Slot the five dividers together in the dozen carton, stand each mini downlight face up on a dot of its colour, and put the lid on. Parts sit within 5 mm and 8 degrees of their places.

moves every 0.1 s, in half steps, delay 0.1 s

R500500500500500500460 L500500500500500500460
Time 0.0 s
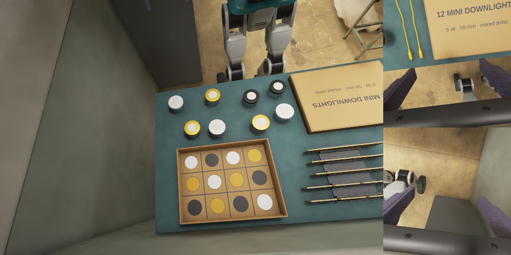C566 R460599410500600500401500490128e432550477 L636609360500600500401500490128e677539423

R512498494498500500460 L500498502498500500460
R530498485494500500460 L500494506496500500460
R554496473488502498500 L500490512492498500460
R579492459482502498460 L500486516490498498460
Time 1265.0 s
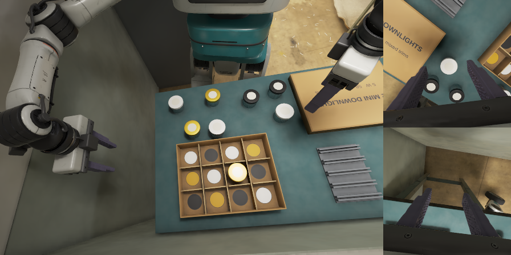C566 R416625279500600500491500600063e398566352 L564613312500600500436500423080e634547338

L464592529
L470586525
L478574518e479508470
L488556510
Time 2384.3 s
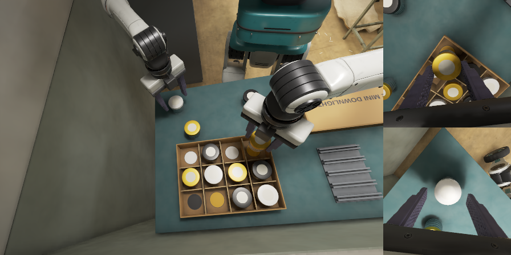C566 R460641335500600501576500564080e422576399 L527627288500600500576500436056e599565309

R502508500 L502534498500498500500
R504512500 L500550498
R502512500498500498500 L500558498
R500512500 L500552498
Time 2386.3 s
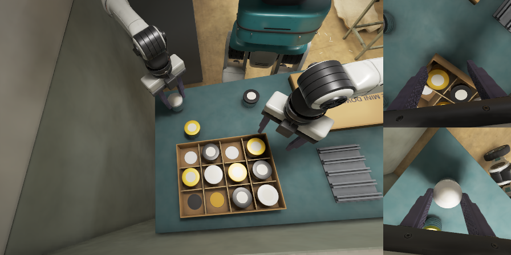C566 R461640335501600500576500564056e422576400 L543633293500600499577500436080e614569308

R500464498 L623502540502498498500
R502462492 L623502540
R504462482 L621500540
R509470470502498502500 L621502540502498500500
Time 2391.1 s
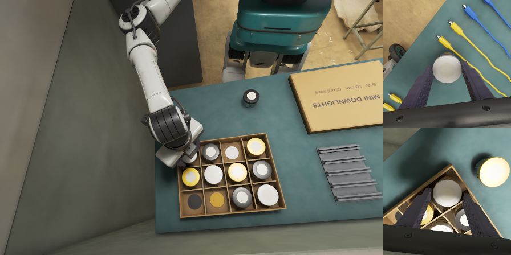C566 R474641283500600500564500577064e451577354 L715642358500600500582500443056e682569425

R467448565500488500500 L470418491e498480502
R454460593500480498500 L434434475
R448474609500476498500 L399464460502498500500
R444482615502476500500 L383484454e510494484
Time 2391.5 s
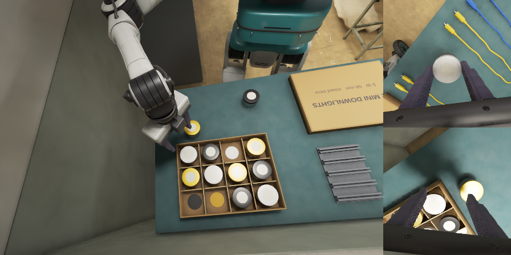C566 R466632299500600499555501584080e439573365 L705628354501600500582499443056e681565425

R442484617504476500500 L379494454500498502500e516504472
R444484617502476500500 L379500454e519502464
R444484617502476500500 L379502452e525496448
R448486609504478500500 L377502454500498502500e529502429
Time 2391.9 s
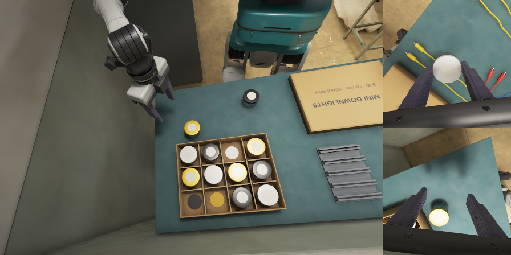C566 R454628324500600499539502592080e425572389 L679627344501600500583500444056e685564419

R454484595502480498500 L377500454e530502413
R465492573502484498500 L379502456e526504394
R477494548502490500500 L379500454498498502500e520502378
R488498522 L377500454e512506364
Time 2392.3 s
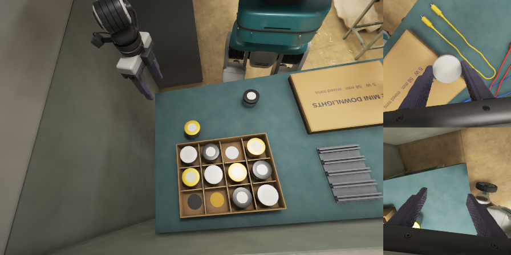C566 R445625342500600499526501597080e420569412 L652627334501600501583499445056e691564400

R496498506 L377500456500498502500e497512348
R500500500502500500500 L377500456
L377500456500498502500
L377500458
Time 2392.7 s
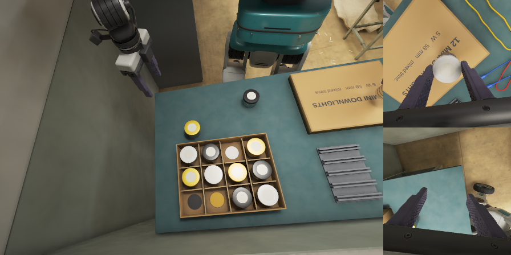C566 R444625344500600500525500597080e420569415 L625627324501600501584500446056e690567367

L377500458498498502500e424508357
L377500460e412506374
L377500460498498502500
L375500460
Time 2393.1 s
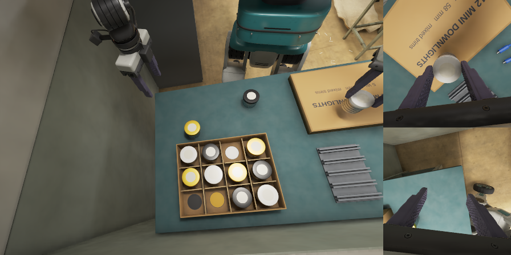C566 R444625344500600500525500597080e420569414 L599627315501600500585500447056e674569335

L375500460
L377500460500498502500
L377500460
L377500460
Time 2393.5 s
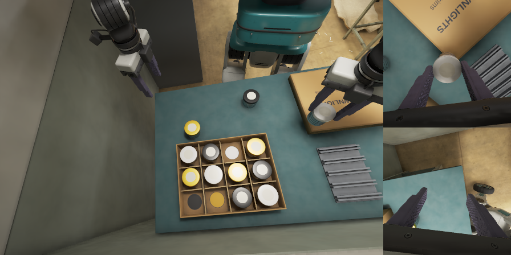C566 R444625344500600500525500597080e420569414 L571627307501600501586500448056e648571315

L377500460
L377498458498498502500
L377498458
L377500458
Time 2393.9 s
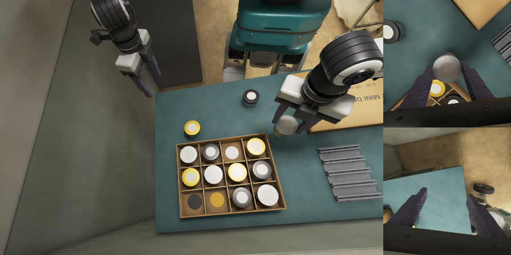C566 R444625344500600500525500597080e420569414 L544627298501600502586500449056e621570308

L379500458496498502500
L387500462
L399500466
L425500471
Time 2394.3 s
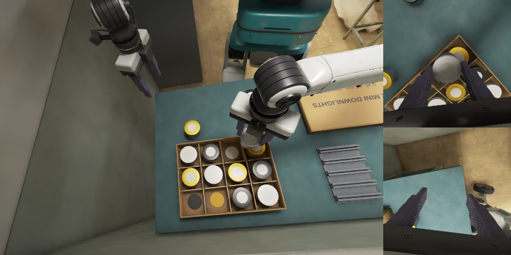C566 R444625344500600500525500597080e420569414 L519627291501600501587500450056e593568311

L452498479
L476498486
hold
hold
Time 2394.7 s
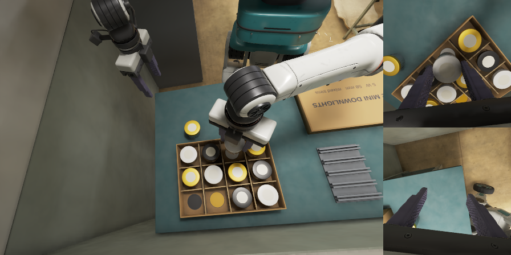C566 R444625344500600500525500597080e420569414 L509627288500600500587500450056e579566317

hold
L502516498
L502536498
L502552498
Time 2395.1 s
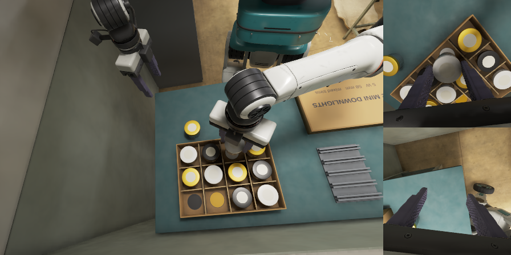C566 R444625344500600500525500597080e420569414 L510629287500600500587500450056e579567316

L500558500
L500554502
L500540500
L500526498500498500500
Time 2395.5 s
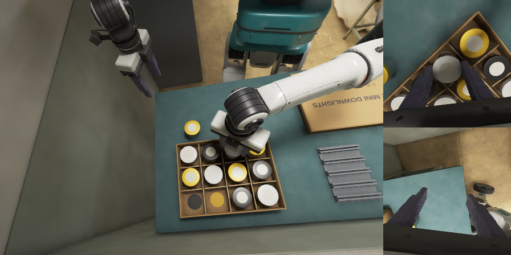C566 R444625344500600500525500597080e420569414 L510641287500600500587500450056e579573316

L500518500500498500510
L500510502500500500508
L500502500
hold
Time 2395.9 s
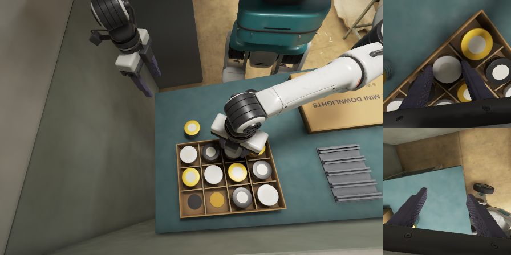C566 R444625344500600500525500597080e420569414 L510644287500600500587500451060e579575317

L500498500
L500484500
L500466500500500500516
L500448500
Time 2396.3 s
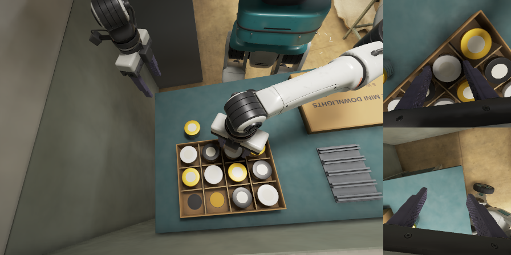C566 R444625344500600500525500597080e420569414 L510642287500600500587500451064e579575317

L500438500
L500446500
L500462500
L500480500
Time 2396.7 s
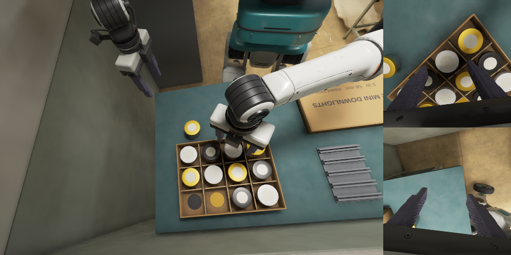C566 R444625344500600500525500597080e420569414 L510631287500600500587500451080e579568316

hold
hold
hold
B501500504
B503500518
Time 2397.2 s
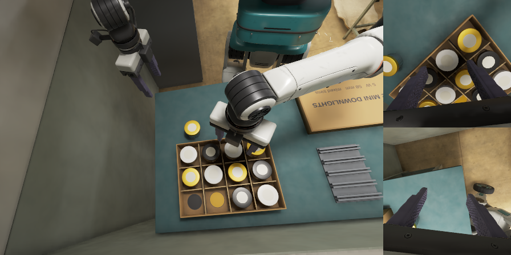C566 R444625344500600500525500597080e420569414 L510629287500600500587500451080e579567317

B507500536
L504502498 B511501551
R502502496 B513501559
L502500498 B513501560
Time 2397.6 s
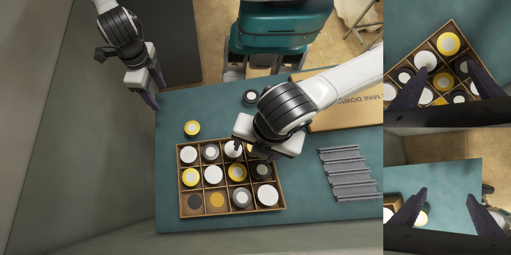C566 R452625327500600500513500599080e420569398 L525629279500600500592500461080e588567316

B511500555
B509500543
B505500526
R498498502 L498500502
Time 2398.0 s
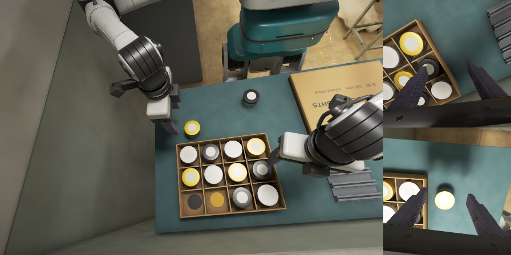C566 R466625307500600500498500600080e424569370 L545629270500600500597500476080e603567317

R498498504 L496500502
hold
hold
hold
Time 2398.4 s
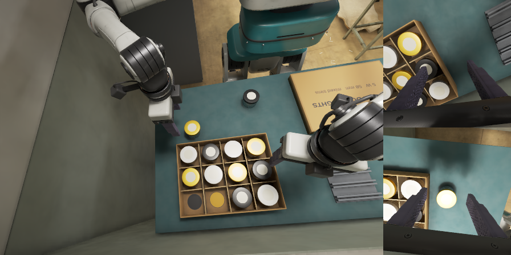C566 R466625307500600500498500600080e424569368 L545629270500600500597500476080e603567317

hold
hold
R504502500500490500500
R508506500500478500500
R512510502500464500500
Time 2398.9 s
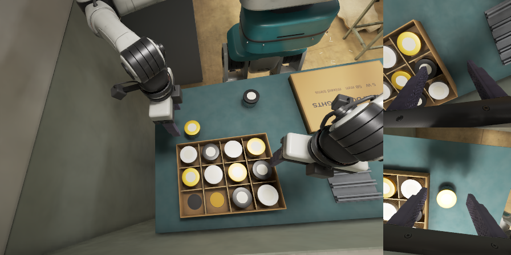C566 R467625307500600500495500600080e424569368 L545629270500600500597500476080e603567317

R516514504500452500500
R518518504500442500500
R520518502500438500500
R522518502500436500500
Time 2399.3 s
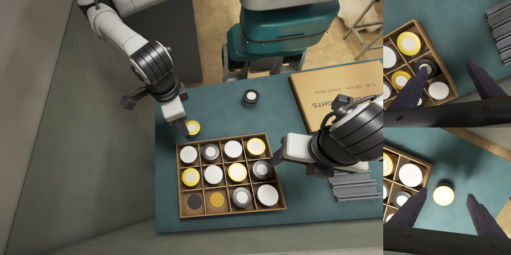C566 R470628307500600500461500592080e425570367 L545629270500600500597500476080e603567317

R522522504500436500500
R520532504500440500500
R518540502500448500500
R510542502500468500500
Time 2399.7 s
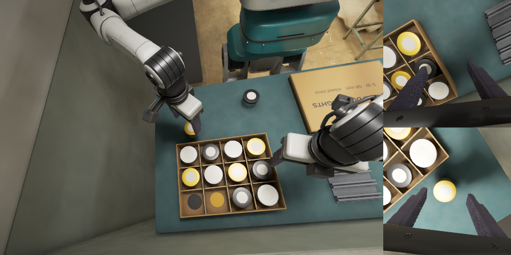C566 R474633308500600500423500564080e425572365 L545629270500600500597500476080e603567317

R504536502500484500500
R502522500
hold
hold
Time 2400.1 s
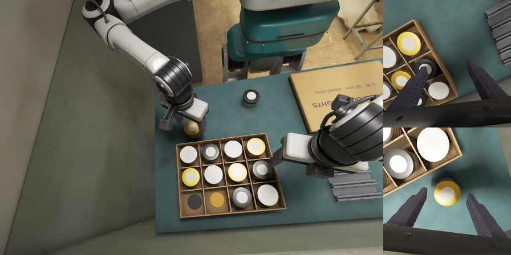C566 R476641308500600500413500550080e426574364 L545629270500600500597500476080e603567317

hold
R498508500
R498518500
R500520500
R500518500500500500467
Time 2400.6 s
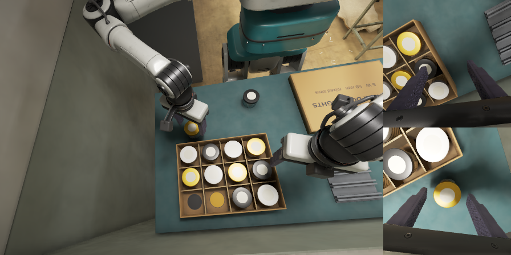C566 R476643308500600500414500551080e426574364 L545629270500600500597500476080e603567317

hold
R500504500
hold
hold
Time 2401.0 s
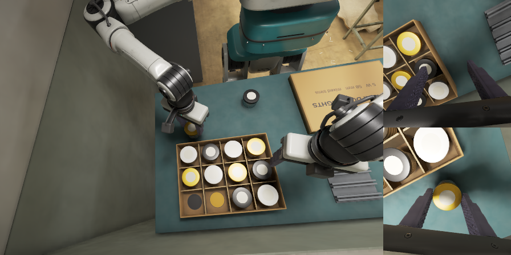C566 R476645308500600500414500551057e426575364 L545629270500600500597500476080e603567317

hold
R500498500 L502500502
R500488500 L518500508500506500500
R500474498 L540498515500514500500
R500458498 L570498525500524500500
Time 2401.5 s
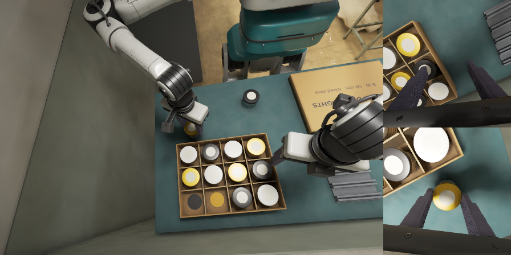C566 R476644308500600500414500551056e426575364 L547629271500600500597500474080e606567317

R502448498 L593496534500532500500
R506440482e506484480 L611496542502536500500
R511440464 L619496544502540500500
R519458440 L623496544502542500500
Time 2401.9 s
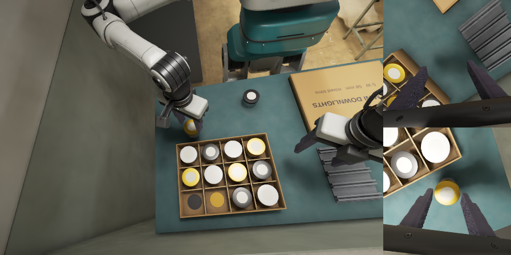C566 R476633306500600499414500551057e426572362 L565628278500600499589500454080e630568317

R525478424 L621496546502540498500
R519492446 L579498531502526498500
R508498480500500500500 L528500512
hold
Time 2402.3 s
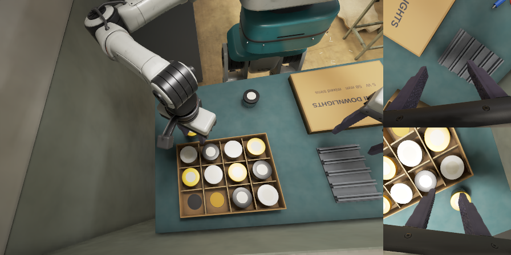C566 R481627294500600501414500550047e433572350 L589627286500600499574499432080e654569324

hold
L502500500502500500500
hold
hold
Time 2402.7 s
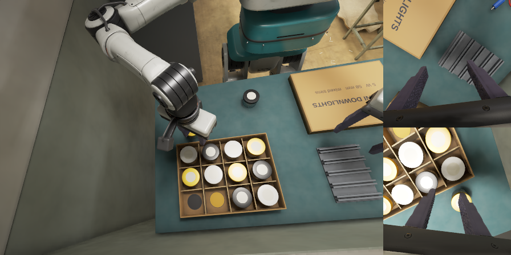C566 R481627293500600500414500550047e433572350 L589627287500600500573500432080e654569324

R500502502500500500533
R496506512
R490512524
R485522540
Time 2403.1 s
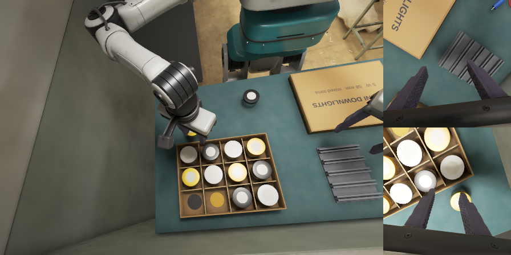C566 R480628295500600500414500550060e432572350 L589627287500600500573500432080e654569324

R481530550
R481538548
R485544542
R492540526
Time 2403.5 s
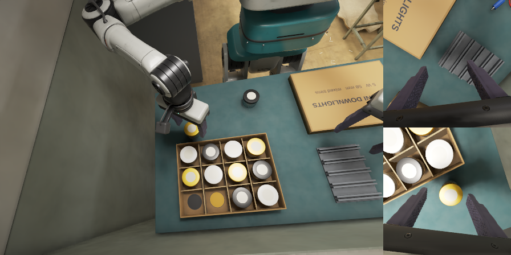C566 R476635305500600500414500550080e427573360 L589627287500600500573500432080e654569324

R496530512
R498516504
hold
R500500500
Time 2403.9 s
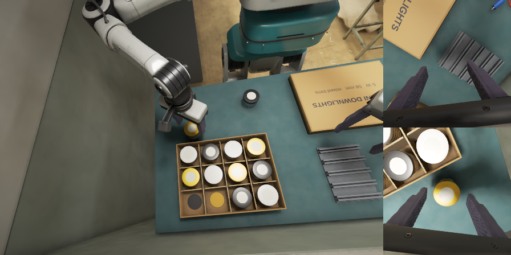C566 R475641308500600500414500550080e426574364 L589627287500600500573500432080e654569324

hold
R500502500
R500510498
R502518498
R502520500
R500518500500500500467
